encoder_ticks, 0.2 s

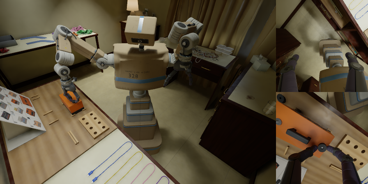R joints 7 131 -7 125 -61 31 60, 261 -481 920, 1 0 -100, 35 94 0, 24, tips 0 -20 146, 0 20 147. L joints 160 2 -132 77 -84 71 -129, 371 173 1113, 0 0 -100, 0 -100 0, 126, tips 0 75 146, 0 -74 147. Torso joints 381. Base. Camera 965 -116 1556, -77 8 -64, 9 100 2
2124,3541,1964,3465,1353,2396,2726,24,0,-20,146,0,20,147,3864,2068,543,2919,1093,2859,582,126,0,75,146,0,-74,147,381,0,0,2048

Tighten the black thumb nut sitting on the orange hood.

2123,3541,1964,3465,1353,2396,2726,8,0,-15,145,0,10,144,3864,2068,543,2919,1093,2859,582,126,0,75,146,0,-74,147,381,0,0,2048
